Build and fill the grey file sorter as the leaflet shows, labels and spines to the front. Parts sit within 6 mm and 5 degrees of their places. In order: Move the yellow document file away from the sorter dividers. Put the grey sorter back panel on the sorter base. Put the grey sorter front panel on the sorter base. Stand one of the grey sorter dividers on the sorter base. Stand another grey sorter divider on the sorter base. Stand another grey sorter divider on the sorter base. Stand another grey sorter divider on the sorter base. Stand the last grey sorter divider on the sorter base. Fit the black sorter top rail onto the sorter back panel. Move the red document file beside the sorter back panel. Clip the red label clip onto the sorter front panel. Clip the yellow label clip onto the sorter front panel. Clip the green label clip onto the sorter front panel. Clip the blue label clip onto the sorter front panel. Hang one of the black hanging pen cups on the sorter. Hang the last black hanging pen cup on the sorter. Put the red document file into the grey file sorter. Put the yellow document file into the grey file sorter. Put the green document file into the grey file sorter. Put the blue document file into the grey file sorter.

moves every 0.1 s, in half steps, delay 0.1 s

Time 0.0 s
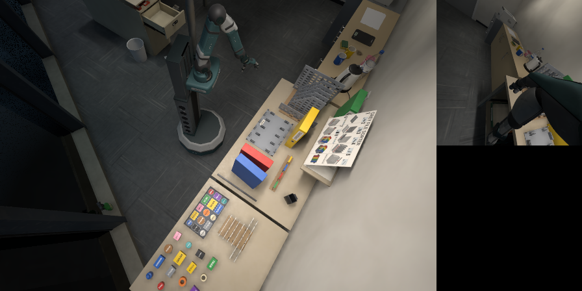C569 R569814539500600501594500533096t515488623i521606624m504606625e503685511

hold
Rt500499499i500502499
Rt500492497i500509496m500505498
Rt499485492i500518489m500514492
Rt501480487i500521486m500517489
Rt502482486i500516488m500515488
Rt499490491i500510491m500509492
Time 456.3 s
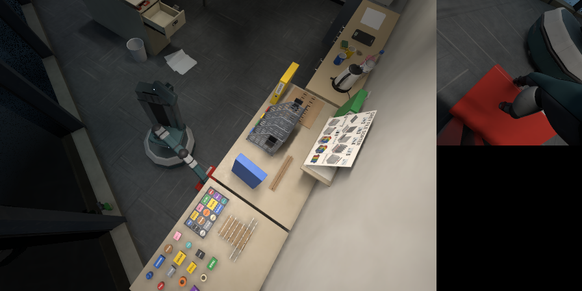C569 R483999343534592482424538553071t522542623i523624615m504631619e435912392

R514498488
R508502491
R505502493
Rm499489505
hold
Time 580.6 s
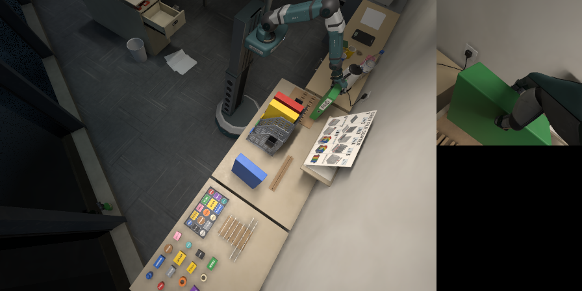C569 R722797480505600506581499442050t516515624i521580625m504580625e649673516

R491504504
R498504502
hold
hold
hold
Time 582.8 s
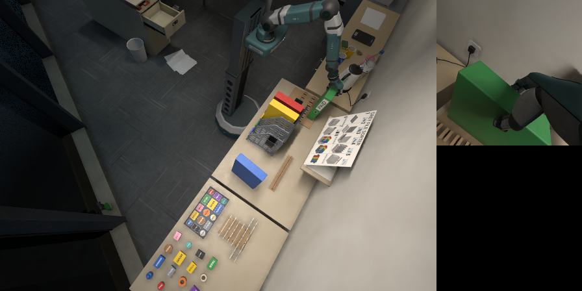C569 R719803481504600506581500442059t517511624i521585626m504585626e650676515

Rt499489499i500509499m500510499
Rm500502499
hold
hold
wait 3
R500486500
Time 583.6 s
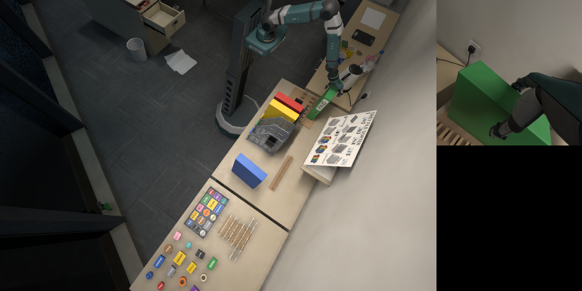C569 R719803481504600506581500442085t516497624i521597625m504596625e650676515

R500470500
R500456500
R500446502
R500440500
R500436500
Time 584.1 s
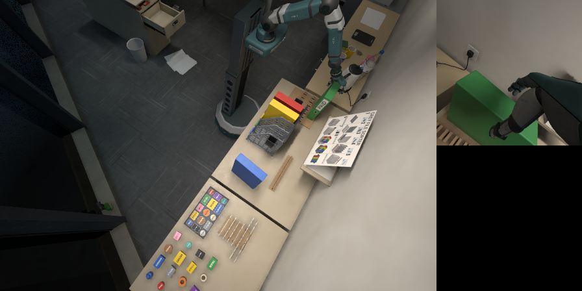C569 R719793482504600506581500442085t516497624i521597625m504596625e647670517

R500430500
R498430500
R500440500
R500456500
R500476500
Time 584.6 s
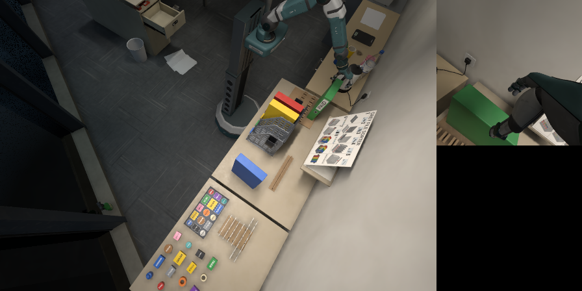C569 R719776482504600506581500442085t516497624i521597625m504596625e639660522

hold
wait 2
Rt500499500i500502500
Rt500491499i500511497m500506499
Rt497480494i500522490m500518494
Rt499474488i500524487m500523491
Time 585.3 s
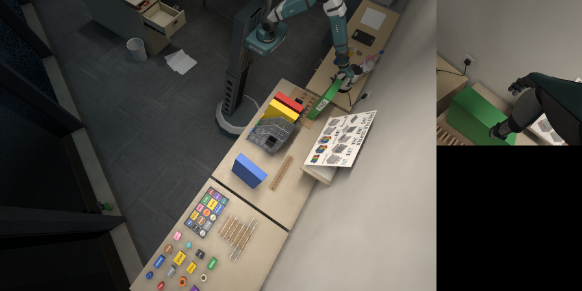C569 R719774482504600506581500442086t515496624i521598625m504597625e638659523

Rt501476485i500522486m500523488
Rt500485489i500514490m500519488
Rt500493492
Rt500497496
hold
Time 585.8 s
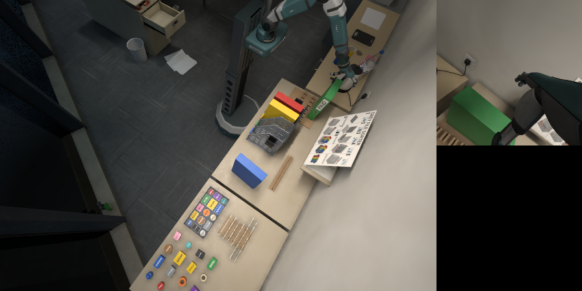C569 R719774482504600506581500442096t514465608i521629608m504629610e638659523

Rt490507506i502495505m500496506
Rt491517512m500496506
Rt491517511i502495505m500496506
Rt492517508i501495504m500495505
Rt495528508i500497503m500495505
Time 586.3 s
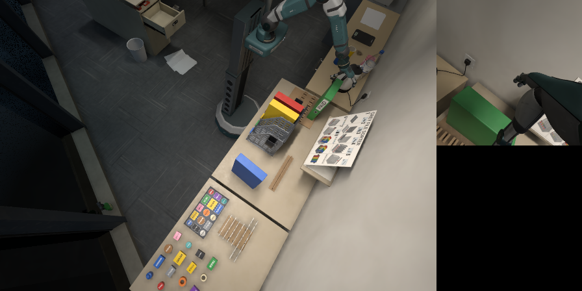C569 R719774482504600506581500442096t505479617i523625612m504627615e638659523

Rt497531508m500496505
Rt501530506i500501501m500499503
Rt502521502i500502499m500502501
Rt503514500i500504498m500504499
Rt502507500i501505497m500505499
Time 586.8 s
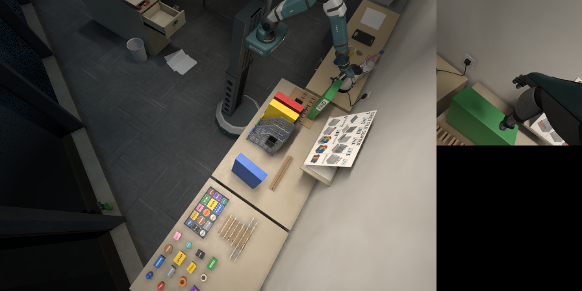C569 R719774482504600506581500442094t502515626i524624615m504623620e638659523

Ri500504498m500504499
Rt500503500m500504499
Ri500501499m500504499
R498502502506500511500t501504499m500504499
R493506503519500530500t501502500
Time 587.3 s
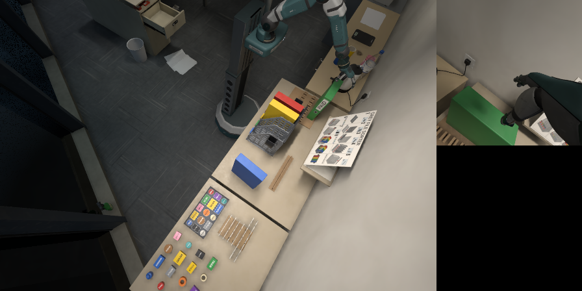C569 R719774482504600506581500442092t504523626i524629612m504630618e638659523

R491510506526500545500
R488510508529498552500
R486512508529498552500t500499500
R485514505529498552500t499498500
R487512504523498541500t499497500
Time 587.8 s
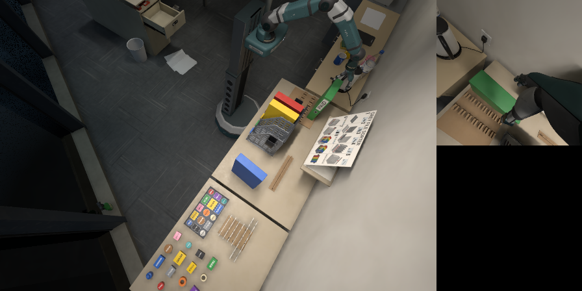C569 R715776484463588529571547448092t505525626i524629611m504633618e645667519

Rt499498500
Rt500498500
R496498501500500500500t500499500
Rt500499500
R502508498t499498500
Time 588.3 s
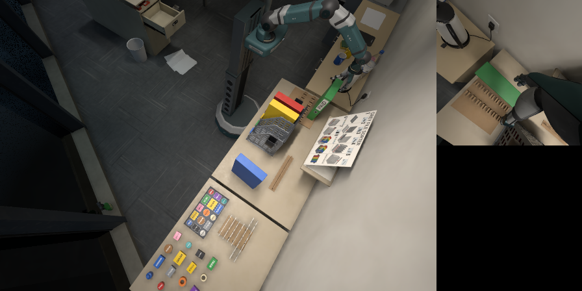C569 R713777485451580535565560453094t504522626i524629611m504633618e650675516

R503520496500502500500t499498500
R500536498t499498500
R500552498t500498500
R500560500t500498500
R500560500
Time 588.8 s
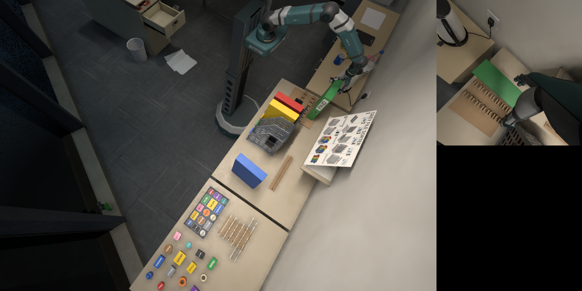C569 R713786485451580536564561453096t503520626i524629611m504633618e652679514

R498554502
R496548501t500499500
R495538503
R495524505
R495510503
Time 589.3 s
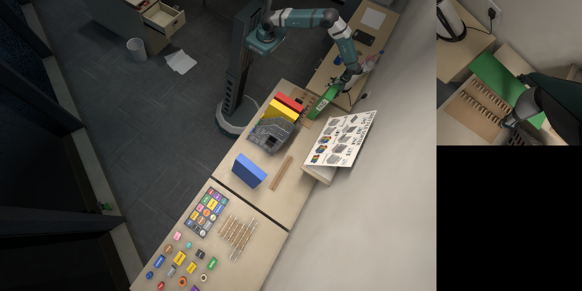C569 R712798485451580536564561453096t503518626i524629611m504633618e655687512

hold
R498500500t499499500
hold
hold
Rt500494499
Rt500494499
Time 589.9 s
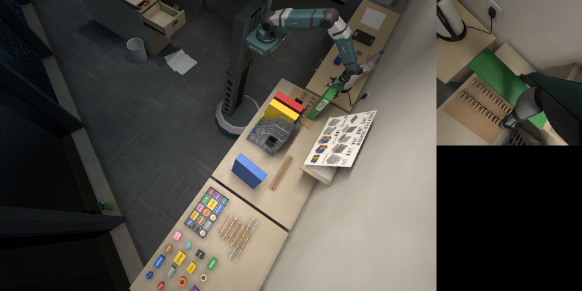C569 R712799485452580536564560452096t502517626i524629611m504633617e655687513

Rt501503500
Rt503518500
Rt504521499m500501500
Rt505523497
Rt505522496
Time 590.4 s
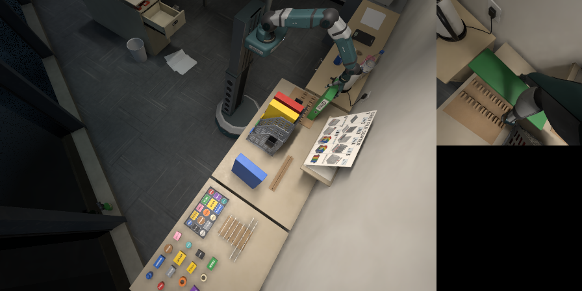C569 R712799485452580536564560452087t505530625i524629611m504634617e655687513

Rt505520495m500499500
Rt505519494
Rt504516493
Rt508518491i500499501
Rt509519490i500497503m500498502
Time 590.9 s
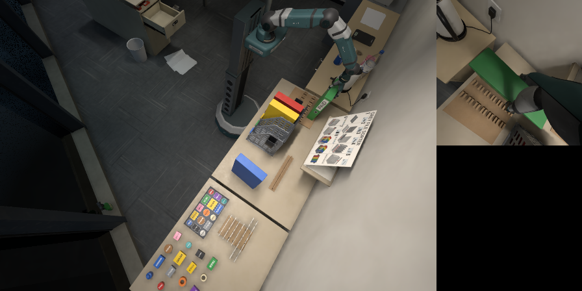C569 R712799485452580536564560452065t511553620i524631610m504635616e655687513

Rt508518490m500496503
Rm500495504
Rt505518489i499497503m499495504
Rt502520488m499496502
hold
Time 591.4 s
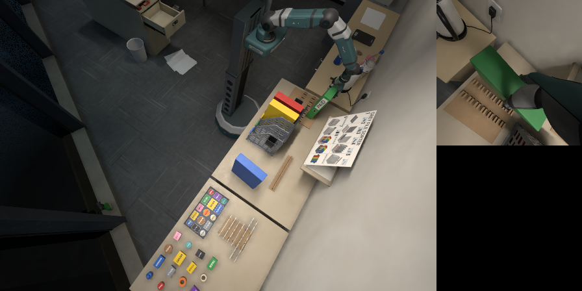C569 R712799485451580536564561453065t518552620i525632609m504632619e655687512

hold
Rm500502498
Rm500502497
Rm500503497
R502502500m500501499
Rm500500501
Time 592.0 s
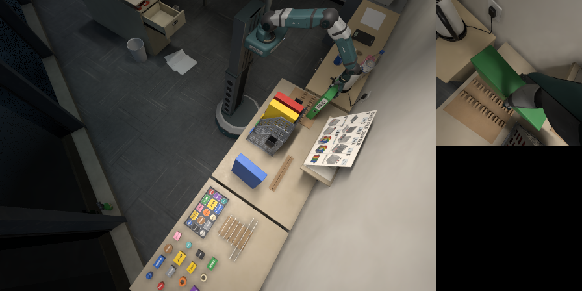C569 R712799485451579536564561453065t517553619i525633608m504634616e655687512

Rm500498502
hold
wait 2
R502492500
R502484500
R502478500
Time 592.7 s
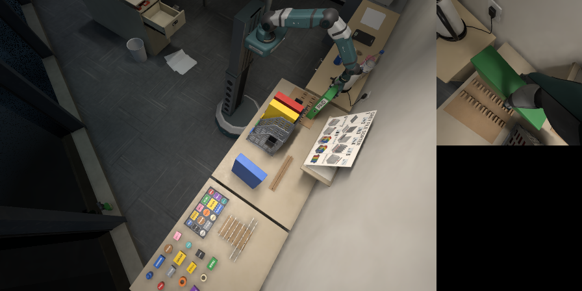C569 R712799485451579536564561453065t518554619i525633608m504634617e655687513

R500476500m500498502
R500480498m501497503
R500490498m501495504
Rm501494504
Rm501495503
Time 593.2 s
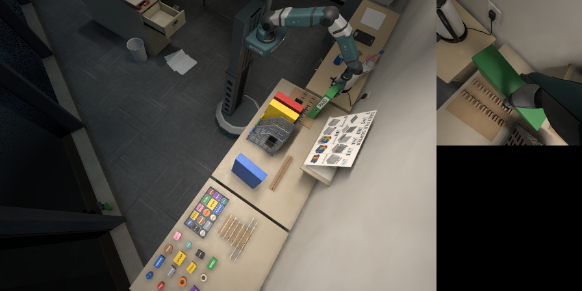C569 R712795485451580536564561453065t519554619i525633608m504635617e654684513

R500494500i500497503m500497501
R500488500
R500478500498500498500
R498466500
R498456500
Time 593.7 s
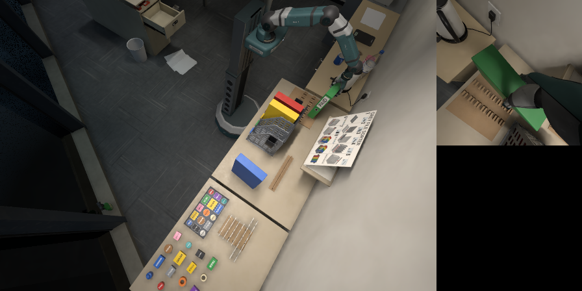C569 R712793485451580536564560453066t520553619i525635607m504634617e654683513

R498444500
R496436499m500499500
R494424497500502500500
R492412497
R487400496500504498500m500498501
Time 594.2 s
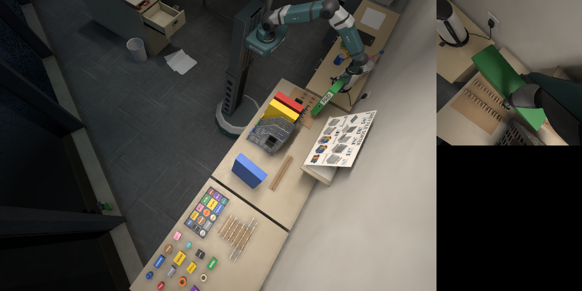C569 R711778485452580536564560452066t519553619i525635607m504634617e649674516

R481394494498504498500i500497502m500497502
R475390491500506498500m501497503
R471392491500508500500
R464396485500510498500
R456398484500512498500
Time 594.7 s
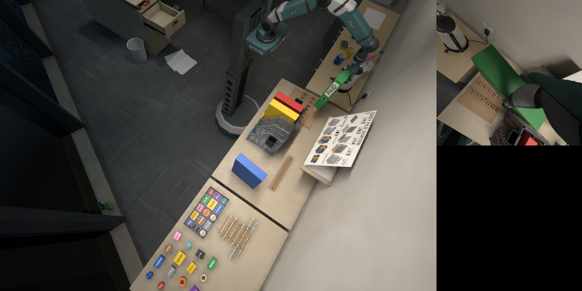C569 R706751484454580538562559449066t519553620i525635606m504634618e639661520

R447402480500516498500
R440410475500520498500
R431418467498522498500
R423428464498526498500
R414440458498532498500
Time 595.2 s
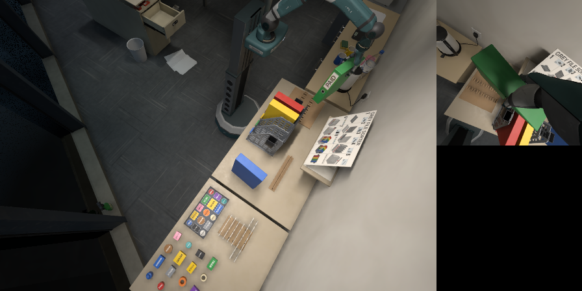C569 R691727478462581544554558439066t519553620i526635607m505633618e624650523

R409452453498536498500
R406464448500538498500
R402474445500540498500
R401484441498542498500
R401490439498542498500
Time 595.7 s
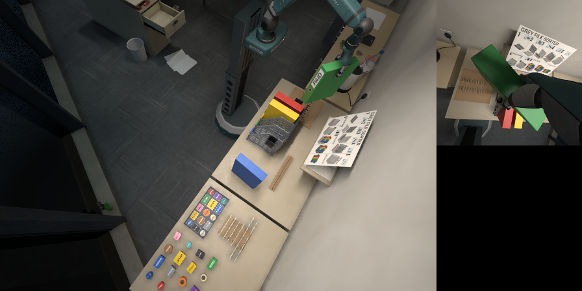C569 R670716467478582553534557425066t519553620i526635607m505633618e609643526

R401496439498544498500
R401500439500544498500
R401502439500544498500
R401504439500544498500
R401504439500544498500
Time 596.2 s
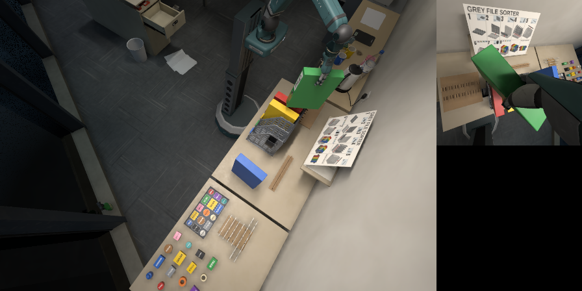C569 R643715451503582557499557418066t519553620i526635607m505633618e600642524

R403502440500544498500
R410504447502540498500
R417506454502534498500
R431512465502528498500
R446520474502522498500
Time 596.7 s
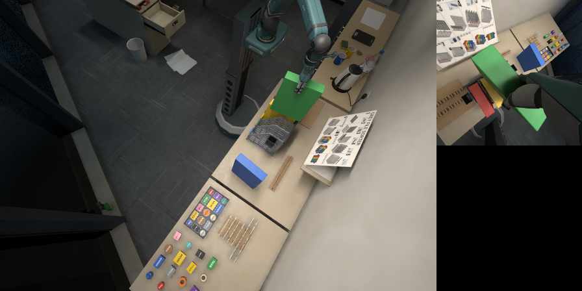C569 R619716437524581554469559426066t519553620i526635607m504633618e595644518

R464526483500512498500
R481528490500506500500
R494522497
R498514500
hold
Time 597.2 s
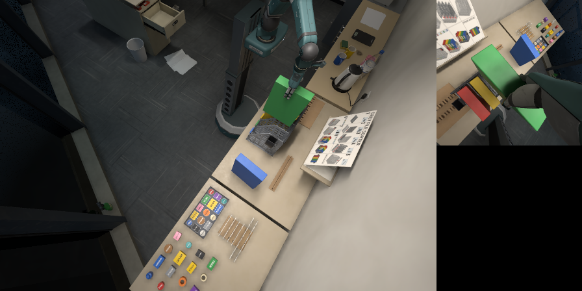C569 R611722433530580553460560431066t519553620i526635607m505634618e593645514

hold
R500498500
R500498500498500500500
hold
R500500500
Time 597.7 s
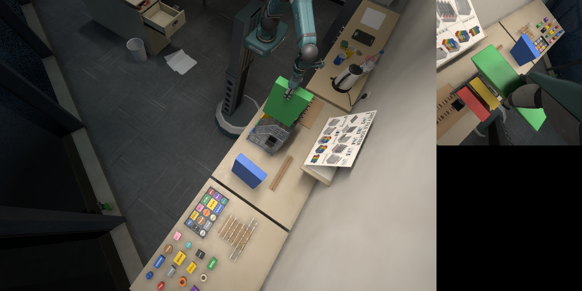C569 R611723433530580552460560431066t519553620i526635607m505634618e593645513

R500504500498502500500
R502506500
R502510498496502499500
R502522498
R502536498
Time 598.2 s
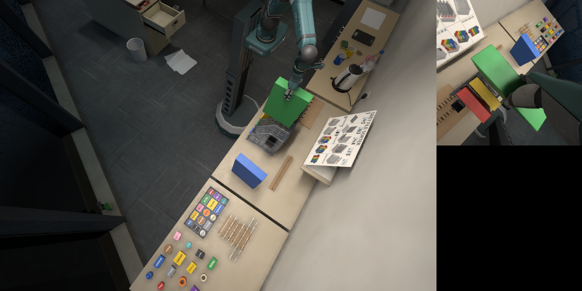C569 R611725433531580552460560431066t519553620i526635607m505634618e593645513

R503554496
R503566494
R505578497
R505586497
R505590497
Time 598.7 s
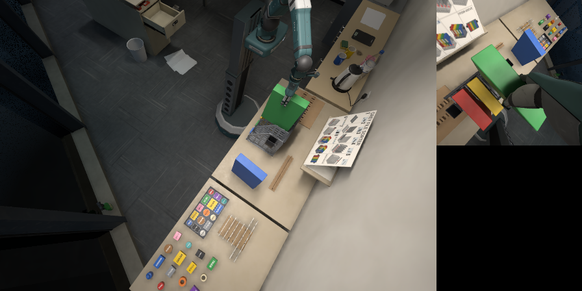C569 R612741431531580551459560431066t519553620i526635607m505634618e594648508

R503588494498498500500
R503582496
R502576498
R500568500
R500564500
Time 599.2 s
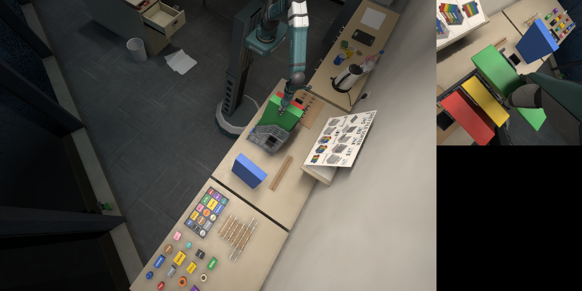C569 R614765431530580552460560431066t519553620i526635607m505634618e595655498

R498562498
R498560500
R498558500
R498554502
R497546504
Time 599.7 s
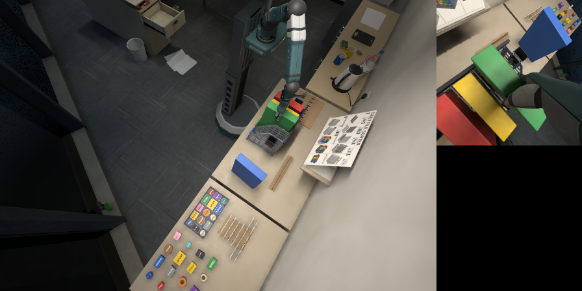C569 R613782430530580552460560430066t519553620i526635607m505634618e597663490

R495540503498502500500
R495532503
R498524502
R498518500
R500512500
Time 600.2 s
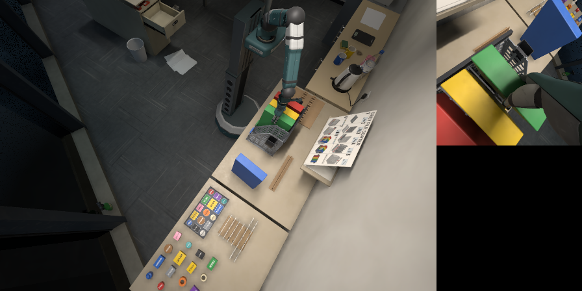C569 R613792431531580551460560431066t519553620i526635607m505634618e597668485

R500508500
R500506500
R498504500
R498502500
R500500500
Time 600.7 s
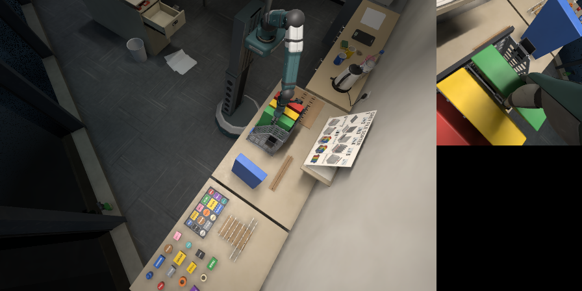C569 R613796431531580551460560431066t519553620i526635607m505634618e597670484

hold
hold
hold
R498504500
R498510502
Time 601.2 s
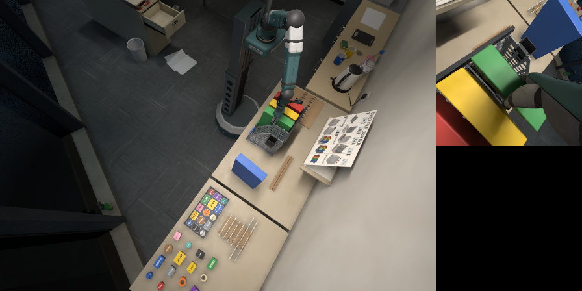C569 R613796431531580551460560431066t519553620i526635607m505634618e597670484

R498514502
R500512502
R500508500
hold
hold
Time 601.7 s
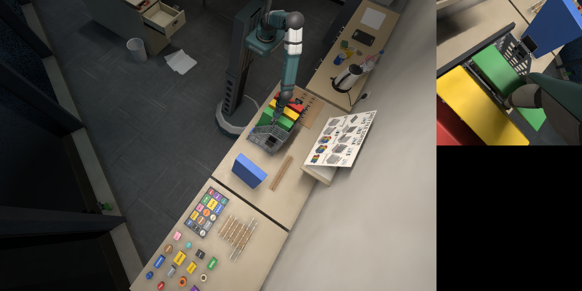C569 R612799431531580551459559431066t519553620i524635606m504634618e597672483

hold
R504496501
R506492499
R504496499
R502504498
hold
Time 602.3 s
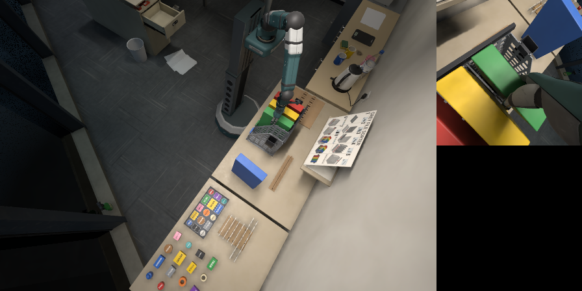C569 R613799431531580551459559431066t519553620i524635606m504633618e597672483

R502502500
R502502500500498500500
hold
Rt500491503i502504496m500507495
Rt508487505m500511492
Rt508492503
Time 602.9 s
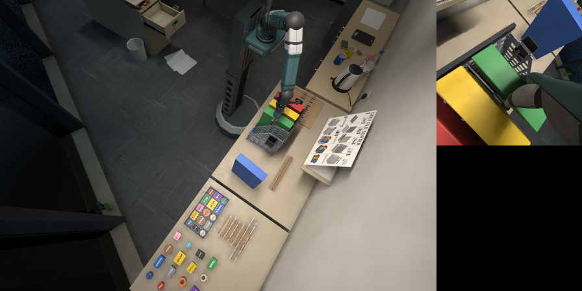C569 R613799431531581550460559430071t520550621i523636606m504636616e598672483

Rt506492503
R502504500t502493502m500501500
Rt501494502i502503497m500498502
Rm500498502
Rt501498500
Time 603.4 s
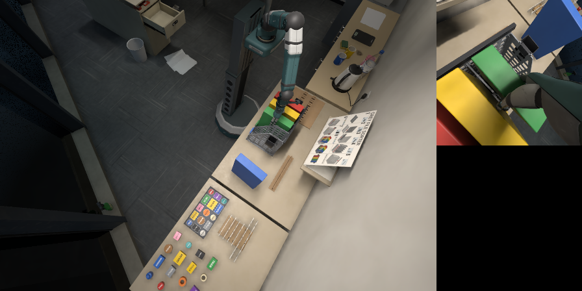C569 R613799431531581550460559430087t527539625i523637605m504643612e598672483

Rt501498500i502503497
Rt502498500
Rt507494500
Rt509491501i502502498
Rt504491501i502501498
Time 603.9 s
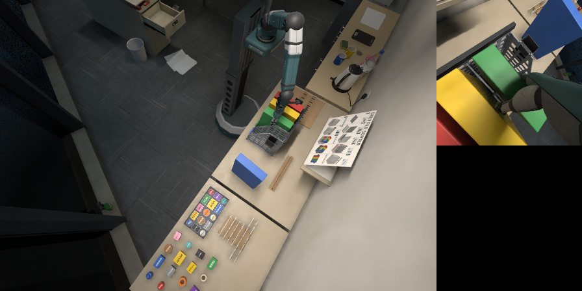C569 R613800431531581550460559430091t532535625i524640601m504642612e598672483

Rt503491501i502502498
Rt502493501
Rt504493501i501502497
Rt503492501i501502498
Rt500493501i501502498
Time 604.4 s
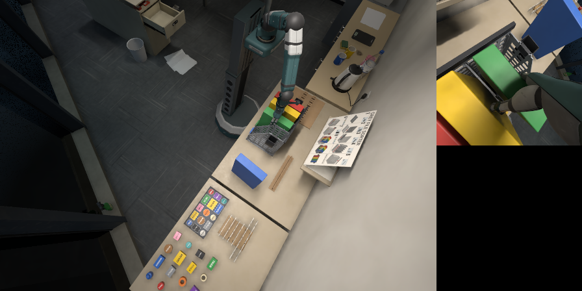C569 R613800431531581551460559430096t537529627i526641600m504642612e598672482

Rt497496500
Rt495499500i501502498
Ri501501498
Ri502501498
Ri502502497
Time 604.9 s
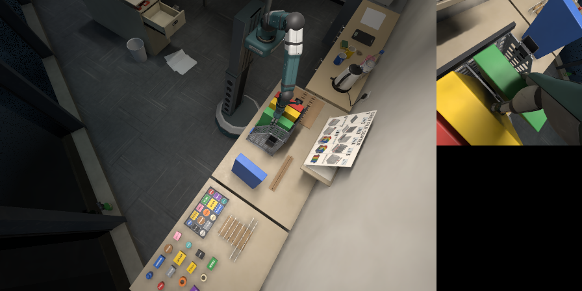C569 R613800431531581551460559430096t534530626i527643598m504642612e598672482

hold
Rt506502499
Rt508508497
Rt507508497i501503497
Ri502503497
Rt501504499
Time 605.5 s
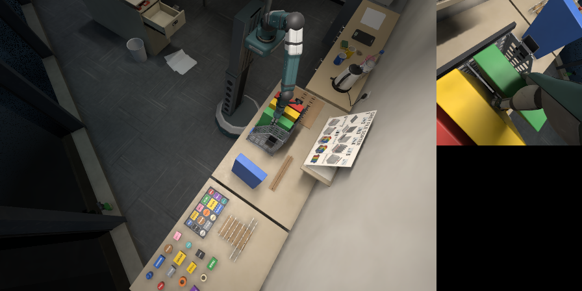C569 R613800431531581551460559430091t541537624i529645596m504642612e598672482

Rt501504499i501501498
Rt501503499i501501498
Rt498503499i501502497
Rt493504500i502503496
Rt488504500
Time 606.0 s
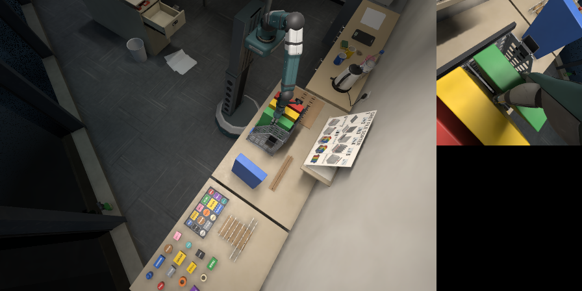C569 R613800431531581551460559430085t541544623i530645595m504642612e598672482

Rt487504499
Rt488504498i501501498
Rt492503499
R498496500
R495482503t498501500i501502497
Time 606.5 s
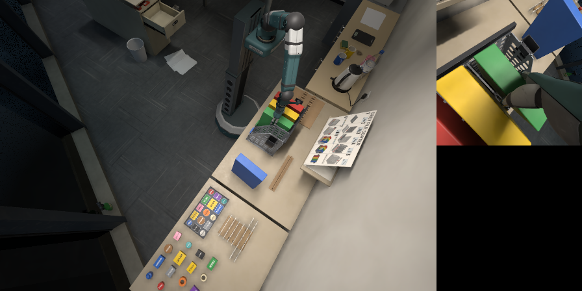C569 R613800431531581551460559430080t524549621i532646594m504642612e598672482

R493464507500502500500
R493444507
R497430504
R500424500
R502428500
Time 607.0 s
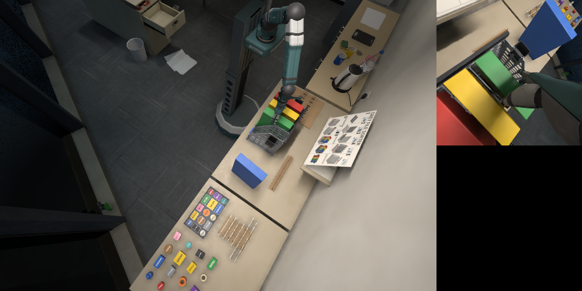C569 R612787432531581550459559430080t523550621i533648591m504642612e596665488

R500454500
Rm500500499
hold
hold
hold
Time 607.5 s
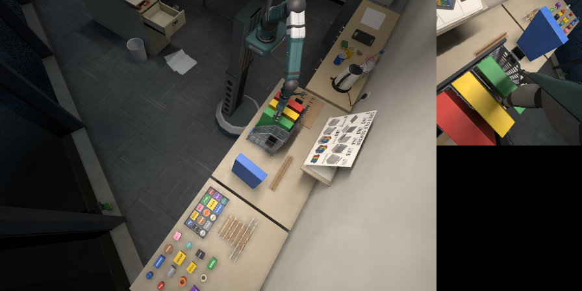C569 R612779432531581550459559430080t523550621i533648591m504642612e596660493

hold
Rt497469505i492465529m500457513
Rt493442503i489461532m500470513
Rt496438498i490475519m500484502
Rt496450490i495506493m500515488
